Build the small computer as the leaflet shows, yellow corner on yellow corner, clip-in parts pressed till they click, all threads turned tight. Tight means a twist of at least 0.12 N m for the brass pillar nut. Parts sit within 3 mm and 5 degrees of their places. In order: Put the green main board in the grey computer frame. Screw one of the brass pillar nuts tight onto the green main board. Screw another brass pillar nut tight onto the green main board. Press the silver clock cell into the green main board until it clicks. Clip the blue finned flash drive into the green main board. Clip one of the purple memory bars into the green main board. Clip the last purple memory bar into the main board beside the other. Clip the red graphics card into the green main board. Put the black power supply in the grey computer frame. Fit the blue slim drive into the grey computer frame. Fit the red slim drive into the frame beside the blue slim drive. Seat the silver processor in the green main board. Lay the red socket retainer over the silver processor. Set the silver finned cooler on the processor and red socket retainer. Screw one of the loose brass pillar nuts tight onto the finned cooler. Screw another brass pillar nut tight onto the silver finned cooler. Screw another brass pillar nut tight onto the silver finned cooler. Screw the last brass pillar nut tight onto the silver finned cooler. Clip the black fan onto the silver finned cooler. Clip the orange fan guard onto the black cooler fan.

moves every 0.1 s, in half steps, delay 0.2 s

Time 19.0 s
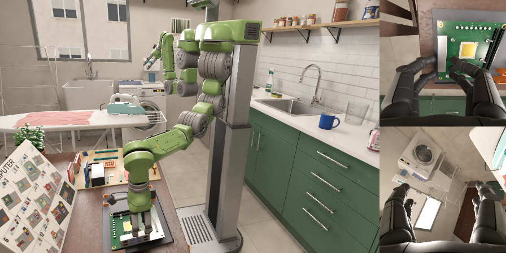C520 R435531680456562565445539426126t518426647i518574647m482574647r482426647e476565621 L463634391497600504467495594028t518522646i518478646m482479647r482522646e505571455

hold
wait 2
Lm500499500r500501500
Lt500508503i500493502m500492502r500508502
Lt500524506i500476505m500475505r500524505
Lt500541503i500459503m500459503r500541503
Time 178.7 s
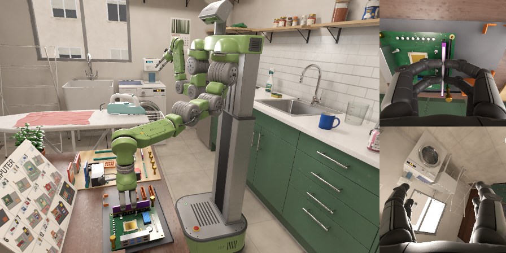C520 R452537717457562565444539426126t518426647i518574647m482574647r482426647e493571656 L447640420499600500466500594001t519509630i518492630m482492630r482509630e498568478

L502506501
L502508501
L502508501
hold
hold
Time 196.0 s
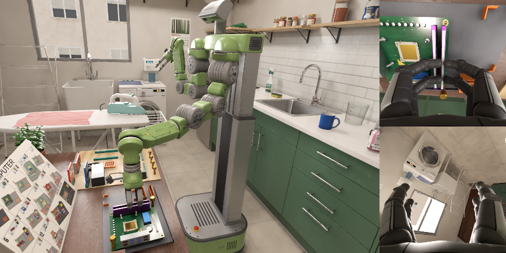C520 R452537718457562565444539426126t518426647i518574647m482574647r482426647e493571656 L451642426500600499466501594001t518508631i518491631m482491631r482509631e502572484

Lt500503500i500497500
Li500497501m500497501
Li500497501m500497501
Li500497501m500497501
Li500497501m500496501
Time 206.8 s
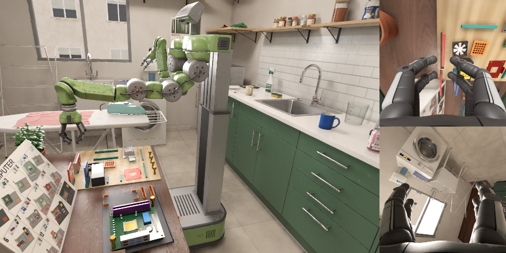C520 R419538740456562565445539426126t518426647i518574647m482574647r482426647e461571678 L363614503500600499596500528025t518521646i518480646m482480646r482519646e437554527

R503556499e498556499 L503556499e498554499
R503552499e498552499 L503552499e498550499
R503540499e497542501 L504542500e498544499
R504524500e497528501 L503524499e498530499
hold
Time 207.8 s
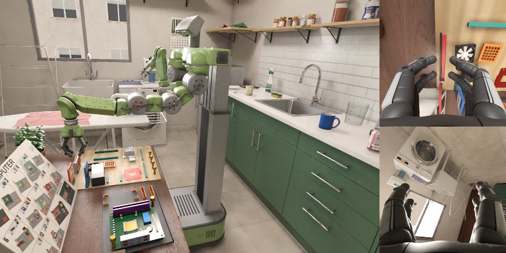C520 R419554740456562565444539426126t518426647i518574647m482574647r482426647e461588678 L363630503500600499596500528025t518521647i518480646m482480647r482520646e437571527

L502534505
L503542504
L502534501
L503526499500500500500
L503518499
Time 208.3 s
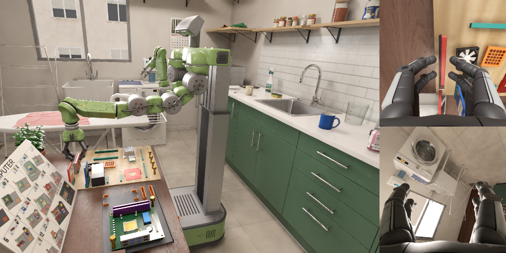C520 R419554740456562565445539426126t518426647i518574647m482574647r482426647e461588678 L363637504500600500596500528025t518521647i518480646m482480647r482520646e437574527

hold
L503502499
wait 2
Lt500497500i500502500m500503500r500498500
Lt500495500i500504500m500505500r500496500
Lt500495500
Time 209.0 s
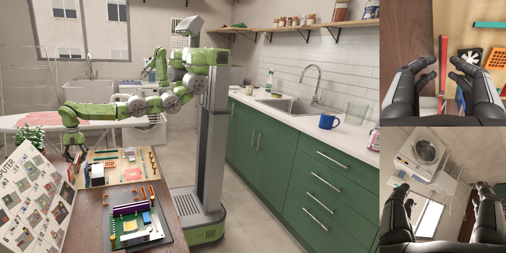C520 R419554740456562565445539426126t518426647i518574647m482574647r482426647e461588678 L363640504500600500596500528025t518521647i518480646m482480647r482520646e437574527

Lt500495500i500504500m500505500r500496500
Lt500495500i500504500m500505500r500496500
Lt500495500i500504500m500505500r500496500
Lt500499500i500505500m500500499r500496500
Li500499500m500500499r500495500
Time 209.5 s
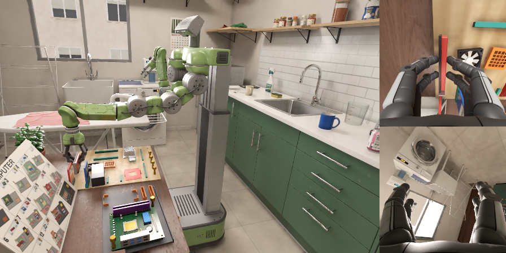C520 R419554740456562565445539426126t518426647i518574647m482574647r482426647e461588678 L363640504500600500596500528012t518513647i518485647m482486647r482514647e437574527

Lt500491496i500510496m500512495r500490496
Lt500478489i500528485m500531485r500473485
Lt500468480i500543470m500544470r500460471
Lt500467478i500545467m500546466r500457467
Lr500458468
Lt500468479m500545467
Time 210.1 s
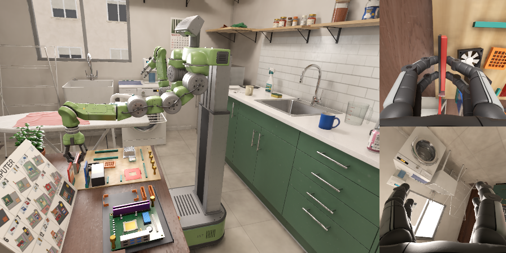C520 R419554740456562565445539426126t518426647i518574647m482574647r482426647e461588678 L363640504500600500596500528008t518511646i518487646m482487646r482511646e437574527

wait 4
L504496500
hold
hold
hold
L504488500
L504478500
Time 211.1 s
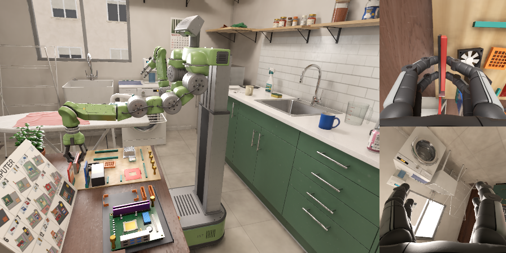C520 R419554740456562565445539426126t518426647i518574647m482574647r482426647e461588678 L363640504500600500596500528007t518510646i518487646m482487646r482511645e437575527

L502472501
L502472501
L503480499
hold
L504498500
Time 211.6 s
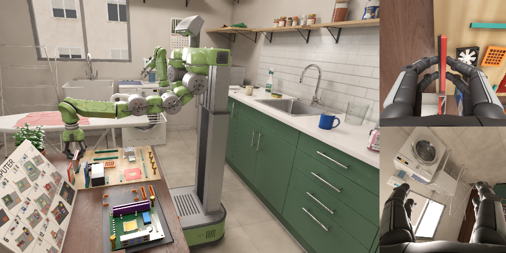C520 R419554740456562565445539426126t518426647i518574647m482574647r482426647e461588678 L363635504500600500596500528007t518510646i518487646m482488646r482511645e437572527

hold
L502496501
R504488500e498490499 L503486499e496490498
R504472500e498474499 L503472499e498474499
R503456499e498458499 L504456500e498460499
R504446497e498448499 L504444500e498450499
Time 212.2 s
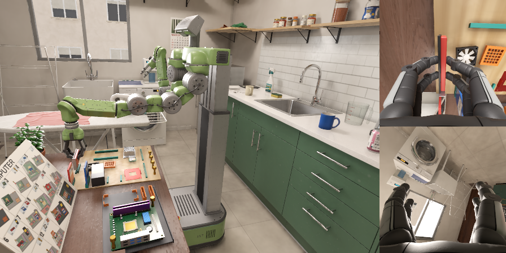C520 R419553740456562565445539426126t518426647i518574647m482574647r482426647e461587678 L363633504500600500596500528007t518510646i518487646m482488646r482511645e437572527

R504442497e498446499 L504440500e498446499
R504446500e497448501 L503444499e496446498
R503454499e498456499 L503454499e496452498
R503470499e502470496 L502470501e498460499
R503486499 Le500478500
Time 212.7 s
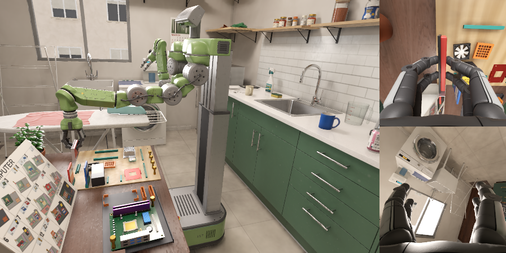C520 R419538740456562565445539426126t518426647i518574647m482574647r482426647e461572678 L363619503500600500596500528007t518510646i518487646m482488646r482511645e437558527

L504496500
hold
L503494499
hold
L509492495
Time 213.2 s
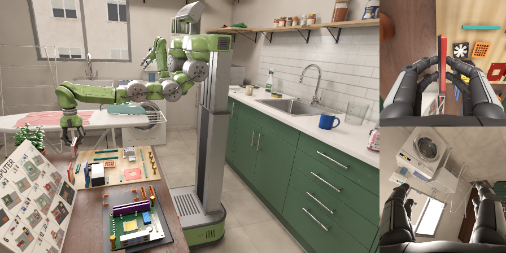C520 R419537740456562565445539426126t518426647i518574647m482574647r482426647e461570678 L363618504500600500596500528007t518510646i518487646m482488646r482511645e437555527

L524480482
L542468467
L563470450
L579476435
L587484428501498498500e555526473
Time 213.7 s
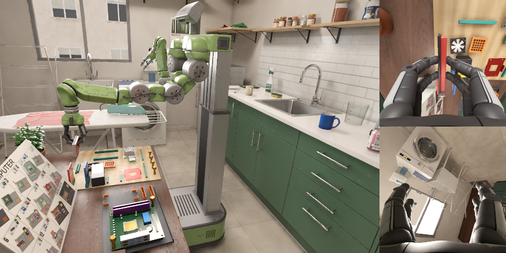C520 R419537740456562565445539426126t518426647i518574647m482574647r482426647e461570678 L370613498499600500596501528007t518510646i518487646m482488646r482511645e443557525

L590490425e553524472
L590496425501498498500e553522472
L590496425501498498500e550518473
L590500425501498498500
L590500425
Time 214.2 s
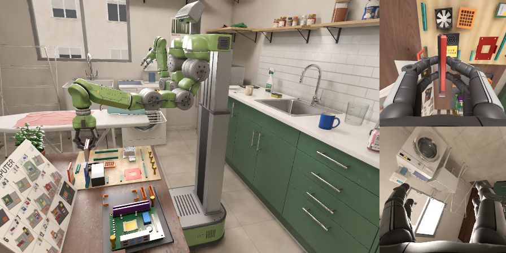C520 R419537740456562565444539426126t518426647i518574647m482574647r482426647e461570678 L392611479499600500596501529007t518510646i518487646m482488646r482511645e457564518

L592498426
L589498427501498498500
L589498427
L588498429
L588500429498498499500
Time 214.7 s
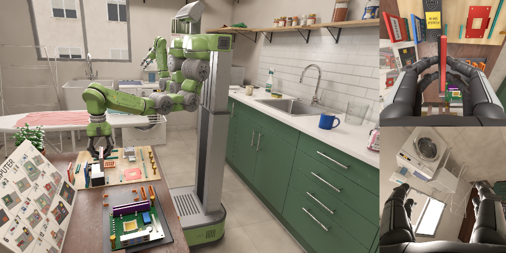C520 R419537740456562565445539426126t518426647i518574647m482574647r482426647e461570678 L413611461500600501595500530007t518510646i518487646m482488646r482511645e467566513

L589498427
Re499500497 L588500429e532510464
L588500429500498500500
L587504428
L588506429
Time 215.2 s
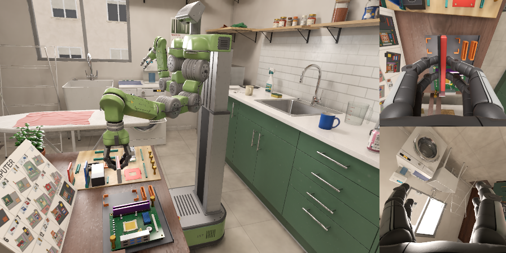C520 R419537740456562565445539426126t518426647i518574647m482574647r482426647e461570677 L438611441500600501595500532007t518510646i518487646m482488646r482511645e479568503

L588508429
L588510429498498499500
L586514430
L585518431
L578522437
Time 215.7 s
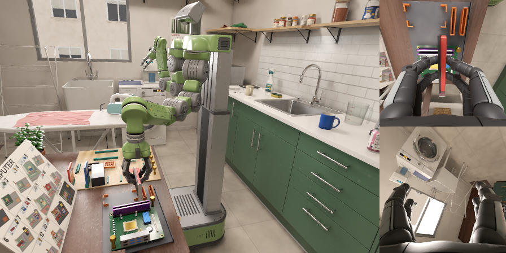C520 R419537740456562565445539426126t518426647i518574647m482574647r482426647e461570677 L460615422500600501594500533007t518510646i518487646m482488646r482511645e487568491

L566528449497498501500t500469480i500545466m500545468r500458468
L545534466
L524532482
L509520495
hold
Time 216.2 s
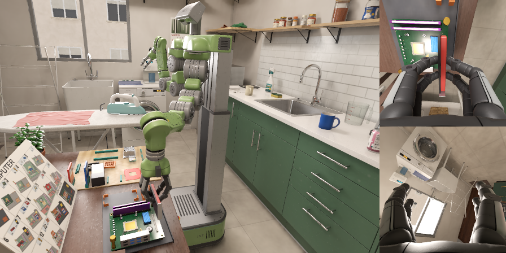C520 R419536739456562565445539426126t518426647i518574647m482574647r482426647e461570677 L474622410499600502594500534007t518510646i518487646m482488646r482511645e493567484

L499498502498500499500
hold
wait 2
L501496503
L500496504
L498498504
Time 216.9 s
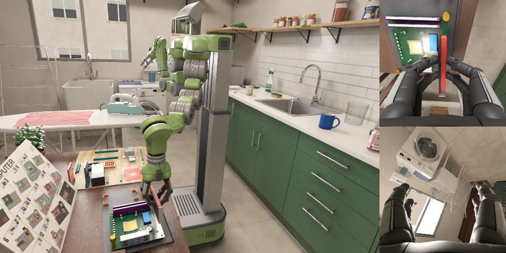C520 R419537739456562565444539426126t518426647i518574647m482574647r482426647e461570677 L475624409500600501594500534007t518510646i518487646m482488646r482511645e493569484

L498498504
hold
hold
L501518503500502500500
L500538504500504500500
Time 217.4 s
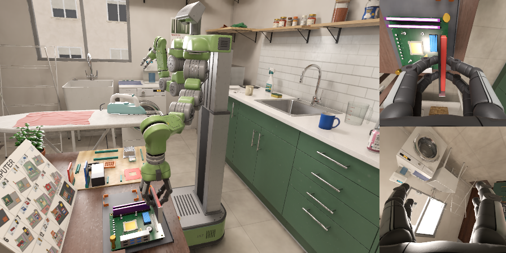C520 R419537739456562565445539426126t518426647i518574647m482574647r482426647e461570677 L474624410500600501594500534007t518510646i518487646m482488646r482511645e493569484

L502542505
L501528503
L501514503
hold
L501498503
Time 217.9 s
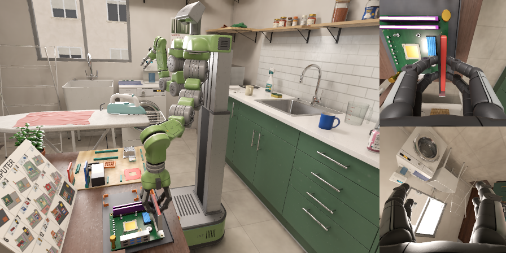C520 R419537739456562565445539426126t518426647i518574647m482574647r482426647e461570677 L474632410500600501595500532007t518510646i518487646m482488646r482511645e493572485

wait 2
L501498503
L504502502
L504502502
L502502501
L501504503
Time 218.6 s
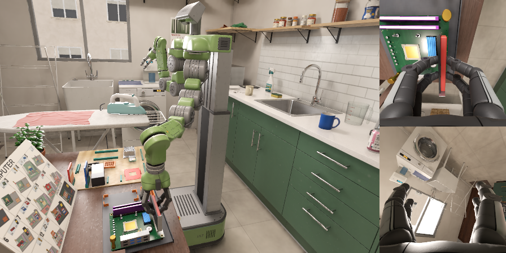C520 R419537739456562565445539426126t518426647i518574647m482574647r482426647e461570677 L474633410500600501595500532007t518510646i518487646m482488646r482511645e493573485

L501506503
L501508503
L501506503
L501504503
hold
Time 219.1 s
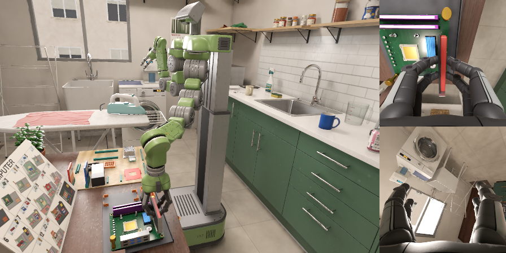C520 R419537739456562565444539426126t518426647i518574647m482574647r482426647e461570677 L474635410500600501595500532007t518510646i518487646m482488646r482511645e493573485

hold
L501504503
L501508503498500499500
L501510503
L501516503500500500500
L502520501t500469481m500544469r500457467
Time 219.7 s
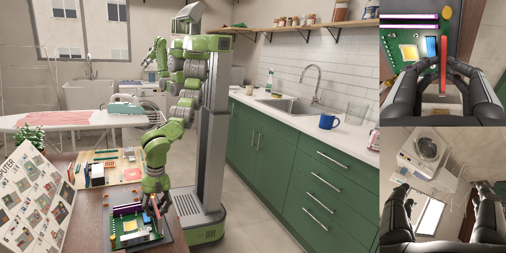C520 R419537740456562565444539426126t518426647i518574647m482574647r482426647e461570677 L474636410500600499595500532007t518510646i518487645m482488646r482511645e493574485

L504522502
L503522504
hold
L501516503
L501508503t500468479i500544469m500545467r500458469
L501502503
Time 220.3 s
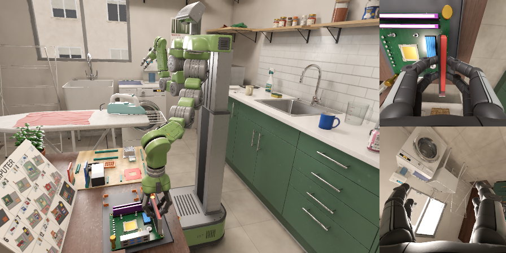C520 R419537740456562565444538426126t518426647i518574647m482574647r482426647e461570677 L474636410500600499595501532007t519510646i518487645m482488646r482511645e493574485

L503498504
L503496504
hold
hold
Lt500475485i500536478m500536477r500466478
